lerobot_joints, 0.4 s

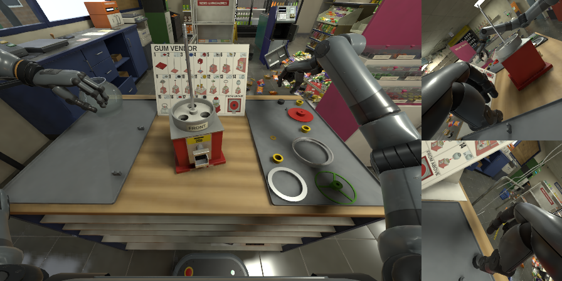R joints 58 56 -24 74 72 -69 -17, 745 -343 125, 22 -5 -97, 83 54 16, 27, tips 17 16 123, 26 76 125, 6 44 75, -13 40 67. L joints 32 62 17 87 119 -104 -47, 522 362 167, 8 -40 -91, -19 89 -41, 23, tips 17 -27 124, 25 -66 124, 6 -67 124, -13 -40 66. Torso joints 534. Base. Head 0 46. Camera 131 0 410, 70 0 -72, 0 -100 0
{"right_j1.pos": 58.1, "right_j2.pos": 56.4, "right_j3.pos": -24.2, "right_j4.pos": 74.3, "right_j5.pos": 71.8, "right_j6.pos": -69.1, "right_j7.pos": -17.3, "right_grip.pos": 28, "right_thumb_x.pos": 17.0, "right_thumb_y.pos": 16.5, "right_thumb_z.pos": 123.5, "right_index_x.pos": 26.2, "right_index_y.pos": 76.0, "right_index_z.pos": 125.2, "right_middle_x.pos": 5.6, "right_middle_y.pos": 43.8, "right_middle_z.pos": 74.9, "right_ring_x.pos": -13.1, "right_ring_y.pos": 40.2, "right_ring_z.pos": 66.6, "left_j1.pos": 32.4, "left_j2.pos": 61.9, "left_j3.pos": 16.9, "left_j4.pos": 87.0, "left_j5.pos": 119.0, "left_j6.pos": -104.1, "left_j7.pos": -47.1, "left_grip.pos": 24, "left_thumb_x.pos": 16.9, "left_thumb_y.pos": -27.1, "left_thumb_z.pos": 123.9, "left_index_x.pos": 25.3, "left_index_y.pos": -66.2, "left_index_z.pos": 124.4, "left_middle_x.pos": 5.6, "left_middle_y.pos": -66.9, "left_middle_z.pos": 124.4, "left_ring_x.pos": -13.1, "left_ring_y.pos": -40.3, "left_ring_z.pos": 66.5, "t1.pos": 534.2, "forward.pos": 0.0, "left.pos": 0.0, "turn_left.pos": 0.0, "pan.pos": 0.0, "tilt.pos": 45.9}

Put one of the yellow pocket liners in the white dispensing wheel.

{"right_j1.pos": 60.9, "right_j2.pos": 55.0, "right_j3.pos": -27.3, "right_j4.pos": 59.5, "right_j5.pos": 68.5, "right_j6.pos": -62.3, "right_j7.pos": -34.6, "right_grip.pos": 28, "right_thumb_x.pos": 17.1, "right_thumb_y.pos": 16.4, "right_thumb_z.pos": 123.5, "right_index_x.pos": 26.6, "right_index_y.pos": 76.4, "right_index_z.pos": 125.2, "right_middle_x.pos": 5.6, "right_middle_y.pos": 44.1, "right_middle_z.pos": 75.1, "right_ring_x.pos": -13.1, "right_ring_y.pos": 40.2, "right_ring_z.pos": 66.0, "left_j1.pos": 32.4, "left_j2.pos": 61.9, "left_j3.pos": 16.9, "left_j4.pos": 86.9, "left_j5.pos": 119.0, "left_j6.pos": -104.1, "left_j7.pos": -47.1, "left_grip.pos": 25, "left_thumb_x.pos": 16.9, "left_thumb_y.pos": -27.1, "left_thumb_z.pos": 123.9, "left_index_x.pos": 25.6, "left_index_y.pos": -66.5, "left_index_z.pos": 124.3, "left_middle_x.pos": 5.6, "left_middle_y.pos": -67.0, "left_middle_z.pos": 124.4, "left_ring_x.pos": -13.3, "left_ring_y.pos": -40.3, "left_ring_z.pos": 66.0, "t1.pos": 534.2, "forward.pos": 0.0, "left.pos": 0.0, "turn_left.pos": 0.0, "pan.pos": 0.0, "tilt.pos": 45.9}
